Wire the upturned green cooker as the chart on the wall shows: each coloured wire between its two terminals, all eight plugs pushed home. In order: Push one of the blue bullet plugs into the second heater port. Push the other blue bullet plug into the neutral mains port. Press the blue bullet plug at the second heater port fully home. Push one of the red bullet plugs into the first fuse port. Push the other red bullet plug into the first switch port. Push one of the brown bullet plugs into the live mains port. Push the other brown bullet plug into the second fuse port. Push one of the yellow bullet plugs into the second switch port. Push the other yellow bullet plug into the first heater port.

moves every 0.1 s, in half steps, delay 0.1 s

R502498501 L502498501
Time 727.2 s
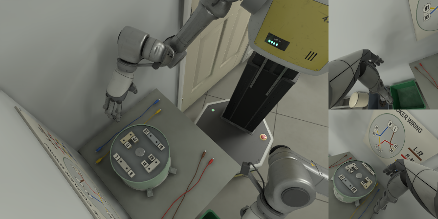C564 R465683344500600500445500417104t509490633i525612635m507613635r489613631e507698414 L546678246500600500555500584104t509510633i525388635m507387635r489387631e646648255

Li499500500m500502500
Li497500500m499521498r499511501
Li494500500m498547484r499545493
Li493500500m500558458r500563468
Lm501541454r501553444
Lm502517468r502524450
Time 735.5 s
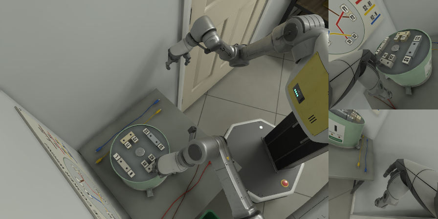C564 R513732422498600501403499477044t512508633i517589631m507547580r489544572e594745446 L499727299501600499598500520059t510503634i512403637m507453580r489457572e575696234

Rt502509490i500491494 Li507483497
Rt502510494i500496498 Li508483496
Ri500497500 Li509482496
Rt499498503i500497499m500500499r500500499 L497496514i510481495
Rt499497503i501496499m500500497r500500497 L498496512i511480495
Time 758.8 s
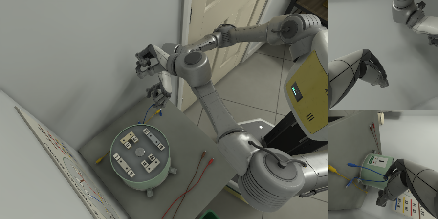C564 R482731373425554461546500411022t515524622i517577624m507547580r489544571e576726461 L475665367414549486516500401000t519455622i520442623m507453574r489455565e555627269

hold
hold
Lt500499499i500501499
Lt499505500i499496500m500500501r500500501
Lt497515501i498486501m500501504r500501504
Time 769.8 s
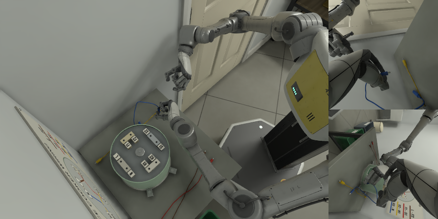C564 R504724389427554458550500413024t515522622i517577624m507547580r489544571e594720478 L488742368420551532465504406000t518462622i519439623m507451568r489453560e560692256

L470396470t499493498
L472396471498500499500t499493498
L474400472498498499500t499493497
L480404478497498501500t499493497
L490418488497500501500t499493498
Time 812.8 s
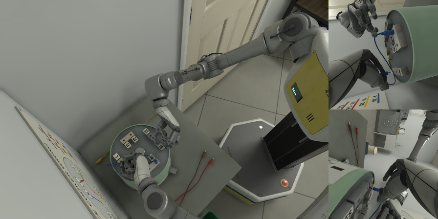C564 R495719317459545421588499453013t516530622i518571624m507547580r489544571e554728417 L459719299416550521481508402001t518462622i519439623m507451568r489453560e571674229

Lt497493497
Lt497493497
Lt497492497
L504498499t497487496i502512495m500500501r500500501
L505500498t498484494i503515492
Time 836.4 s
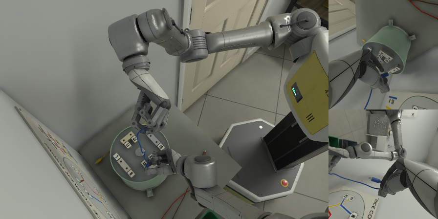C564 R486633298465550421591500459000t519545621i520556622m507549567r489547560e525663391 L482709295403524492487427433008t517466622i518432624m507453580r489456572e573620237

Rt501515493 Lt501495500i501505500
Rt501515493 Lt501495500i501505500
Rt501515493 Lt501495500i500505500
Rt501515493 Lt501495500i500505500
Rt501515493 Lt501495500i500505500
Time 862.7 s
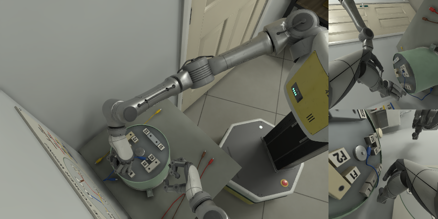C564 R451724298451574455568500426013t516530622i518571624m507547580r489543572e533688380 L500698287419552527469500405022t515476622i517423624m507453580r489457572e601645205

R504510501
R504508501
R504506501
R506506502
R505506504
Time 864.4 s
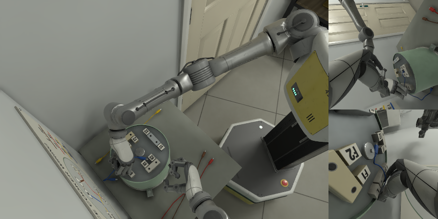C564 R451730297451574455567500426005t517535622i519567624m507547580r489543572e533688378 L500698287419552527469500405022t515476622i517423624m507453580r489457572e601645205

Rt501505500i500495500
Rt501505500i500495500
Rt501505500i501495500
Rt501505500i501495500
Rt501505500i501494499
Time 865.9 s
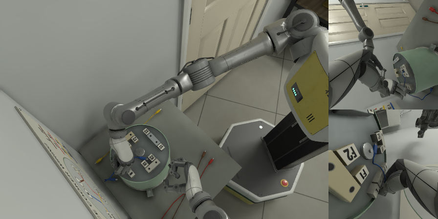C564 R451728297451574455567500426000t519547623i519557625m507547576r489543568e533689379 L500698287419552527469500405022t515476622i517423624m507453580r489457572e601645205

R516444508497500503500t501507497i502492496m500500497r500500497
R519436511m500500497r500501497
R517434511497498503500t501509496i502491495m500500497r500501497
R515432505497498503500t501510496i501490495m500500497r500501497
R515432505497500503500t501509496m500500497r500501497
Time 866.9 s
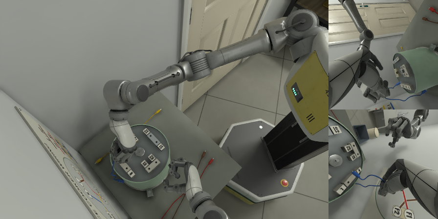C564 R457693299447569451568500426000t519547623i520557625m507548569r489546561e530686389 L500698287419552527469500405022t515476622i517423624m507453580r489457572e601645205

R510432502496500505500t501507497
R512432502497500503500t501507497
R514432503495500502500t501507497
R514432503494500504500t501507497
R516434504496498505500t501507497
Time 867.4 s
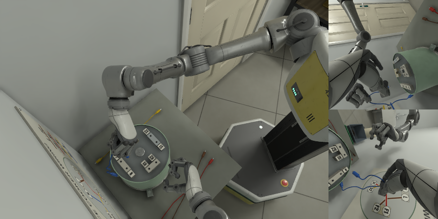C564 R459675299444565448568500426000t519547623i520557625m507548569r489546561e528680389 L500698287419552527469500405022t515476622i517423624m507453580r489457572e601645205

R518434502497498503500t501507497
R522434504497498503500t501507497
R524436504497498503500t501507497
R525436503497498503500t501507497
R525436501497498503500t501507497
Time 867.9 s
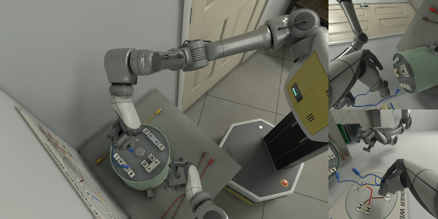C564 R464657299443562446569500428000t519547623i520557625m507548569r489546561e527673390 L500698287419552527469500405022t515476622i517423624m507453580r489457572e601645205

R523442502497498503500t501507497
R520450503497498503500t501507497
R514462503t501507497
R509474503t501507497
R508486503t501507497
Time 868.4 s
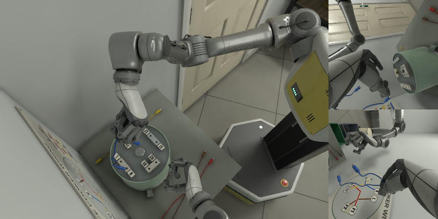C564 R469644299442559444570500429000t519547623i520557625m507548569r489546561e526667389 L500698287419552527469500405022t515476622i517423624m507453580r489457572e601645205

Rt501507497
Rt501507497
Rt501507497
Rt501507497
Rt501507497
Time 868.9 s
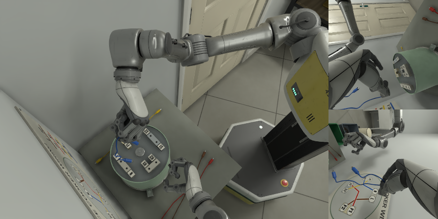C564 R469643299442559444570500429000t519547623i520557625m507548569r489546561e526667389 L500698287419552527469500405022t515476622i517423624m507453580r489457572e601645205

Rt501507497
R501500504t501507497
Rt501507497
Rt501507497
Rt501507497
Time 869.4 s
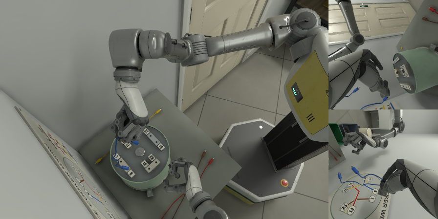C564 R469643299442559444570500429000t519547623i520557625m507548569r489546561e526667389 L500698287419552527469500405022t515476622i517423624m507453580r489457572e601645205

Rt501507497
Rt501507497
Rt501507497
Rt501507497
Rt501507497
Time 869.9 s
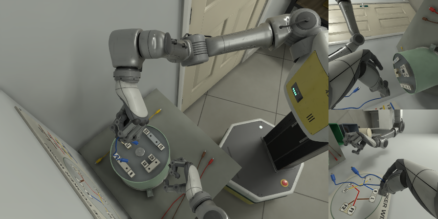C564 R469643299442559444570500429000t519547623i520557625m507548569r489546561e526667389 L500698287419552527469500405022t515476622i517423624m507453580r489457572e601645205

Rt501507497
Rt501507497
Rt501507497
Rt501507497
Rt501507497
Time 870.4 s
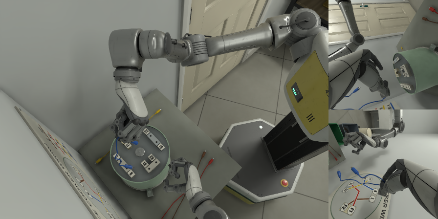C564 R469643299442559444570500429000t519547623i520557625m507548569r489546561e526667389 L500698287419552527469500405022t515476622i517423624m507453580r489457572e601645205

Rt501507497
Rt501507497
Rt501507497
Rt501507497
Rt501507497
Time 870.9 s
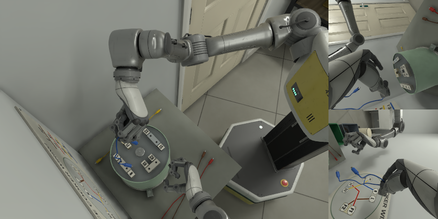C564 R469643299442559444570500429000t519547623i520557625m507548569r489546561e526667389 L500698287419552527469500405022t515476622i517423624m507453580r489457572e601645205

Rt501507497
Rt501507497
Rt501507497
Rt501507497
Rt501507497
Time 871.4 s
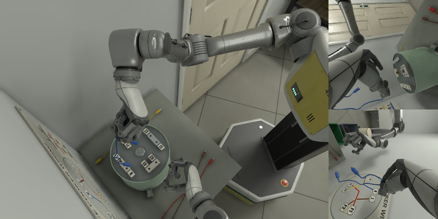C564 R469643299442559444570500429000t519547623i520557625m507548569r489546561e526667389 L500698287419552527469500405022t515476622i517423624m507453580r489457572e601645205

Rt501507497
Rt501507497 L504498501501502498500
Rt501507497 L504498499506504496500
R503498503499498502500t501507497 L504498499513508494500
R509498503499494502500t501507497 L508500496520512490500
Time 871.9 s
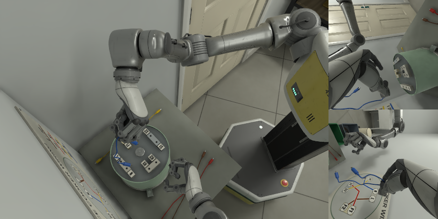C564 R469643299442559444570500429000t519547623i520557625m507548569r489546561e526667389 L501698287421553530467504406022t515476622i517423624m507453580r489457572e601646205

R515498505500488500500t501507497 L508498495526516488500
R523498508500482500500t501507497 L508500495528518487500
R526498510498480499500t501507497 L506498494530516487500
R529498508499478497500t501508497i501491495 L508498495530516487500
R529498508501476498500t501509496i501490494 L508500495528518487500e474526512
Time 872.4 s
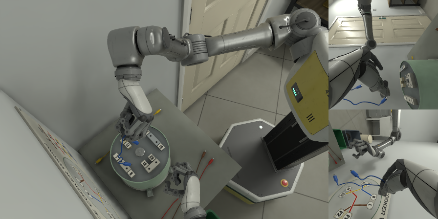C564 R475643300452559434581500441000t519547623i520557625m507548569r489546561e526667390 L503698286435549557454535418022t515476622i517423624m507453580r489457572e599654205

R531498509500476500500t501508497i501491495m500500499 L508502495528518487500
R531498509500476500500t501509496i502490495r500500499 L508502496528516487500
R529498508500476500500t501510496i502489494 L508500496528516487500
R530498506500476500500t501511495i502488493 L508500495528518487500
R530498506500478500500t501510496i501489494 L506502496528518487500
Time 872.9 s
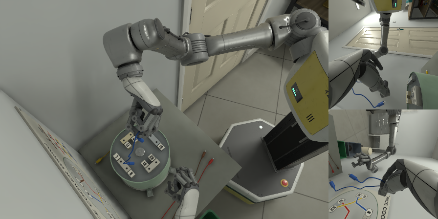C564 R483644301468558425592500461000t519547623i519557625m507548568r489546560e526666389 L506698284452538579449561439022t515476622i517423624m507453580r489457572e593662209

R529498508501478498500t501507497i502492496 L505502498528516487500
R529500508501476498500t501507497 L503502497523512489500
R530500506500476500500t501507497m500500501r500500501 L503502499518510492500
R530498506500476500500 L504502501513508494500
R527498508500478500500t501509497i501491495e499480496 L503500503508504496500
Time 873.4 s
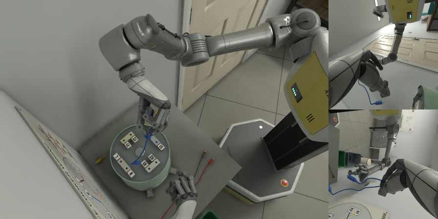C564 R490644302483558421598500479000t519547623i520557625m507548568r489546560e526664387 L507699283464526590449575458022t515476622i517423624m507453580r489457572e587671214

R525498507502482501500t501510496i501489494e497474508
R519498507500486500500t501511495i501488493m500500499r500500499e499480504
R513498505500490500500t502512495i502487493e500484500
R509500503500494500500t501509496i502491495e499486504
Rt501507497i501492496
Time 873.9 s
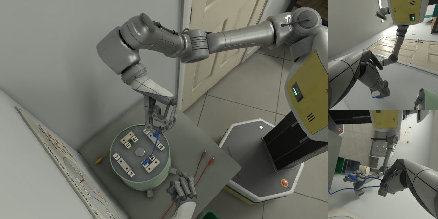C564 R496644302494559419600501493000t519547623i521557625m507548568r489546560e525660390 L507699283466524591449577461022t515476622i517423624m507453580r489457572e587671214

Rt501508497i499491495
Rt501510496i501489494
Rt501509497i502491495
R503498503t501507497i502492496
Rt501507497m500500501r500500501
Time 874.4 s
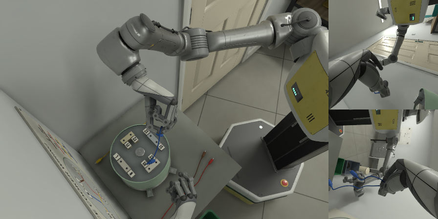C564 R496644302495559419600500494000t519547623i520558625m507548568r489546560e525660390 L507699283466524591449577461022t515476622i517423624m507453580r489457572e587671214

hold
hold
hold
hold
hold
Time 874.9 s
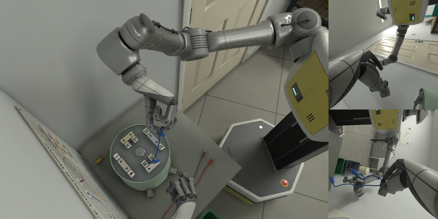C564 R496644302495559419600500494000t519547623i520558625m507548568r489546561e525660390 L507699283466524591449577461022t515476622i517423624m507453580r489457572e587671214

hold
hold
hold
hold
hold
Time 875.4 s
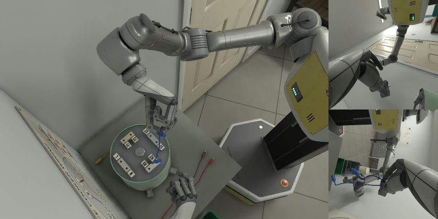C564 R496644302495559419600500494000t519547623i520558625m507548568r489546561e525660390 L507699283466524591449577461022t515476622i517423624m507453580r489457572e587671214

hold
hold
hold
hold
hold
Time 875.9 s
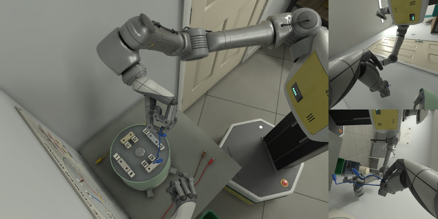C564 R496644302495559419600500494000t519547623i520558625m507548568r489546561e525660390 L507699283466524591449577461022t515476622i517423624m507453580r489457572e587671214

hold
hold
hold
hold
L493496512
L483494524503500499500
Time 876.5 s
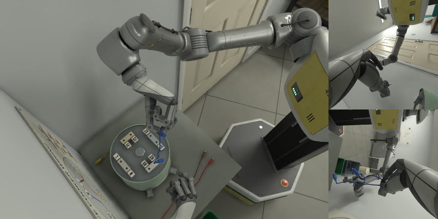C564 R496644302495559419600500494000t519547623i520558625m507548568r489546561e525660390 L507699283465524591449577461022t515476622i517423624m507453580r489457572e586672214

L471494534505498498500
L464494540505496498500
L469494538e468510531
L476494530503496499500e474506525
L486496521
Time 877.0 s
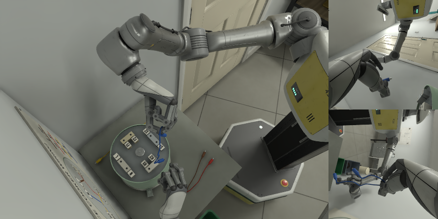C564 R496644303495559419600500494000t519547623i520558625m507548568r489546561e525660390 L498698293464521591452579463022t515476622i517423624m507453580r489457572e579674221

L493498512
hold
hold
hold
L500498506t501497500i501504500
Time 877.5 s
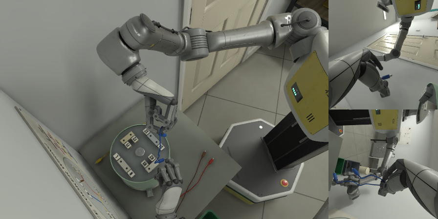C564 R496644302495559419600500494000t519547623i520558625m507548568r489546561e525660390 L497698294464521591452579463022t515476622i517423624m507453580r489457572e578674222

L495500513t501495500i501505500
L493500514i501505500
L495498515t501496500i501505500
L497498514t501496500i500505500
L498498510t501496500i500505500
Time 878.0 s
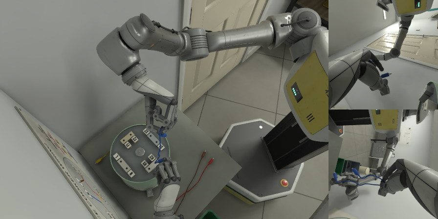C564 R496644303495559419600500494000t519547623i520558625m507548568r489546561e525660390 L495698297464521591452579463013t516471622i518429624m507453580r489457572e576675224

L500498506t501496500i500505500
L500498506t501496500i501505500
L501498504t501496500i501505500
Lt501496501i501505500
Lt500496501i500505500
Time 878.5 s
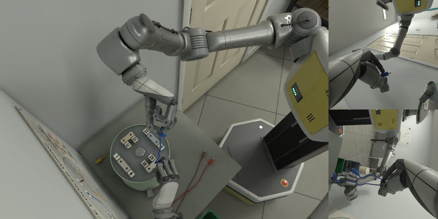C564 R496644302495559419600500494000t519547623i520558625m507548568r489546561e525660390 L494698298464521591452579463003t517465622i519436624m507454580r489457572e576676224

Lt501496500i500505500
Lt501493497i501507496m500499499r500500499
Lt502479490i504520486m500500497r500500497
Lt504467481i507530475m500500496
Lt505464479i508532474r500500497
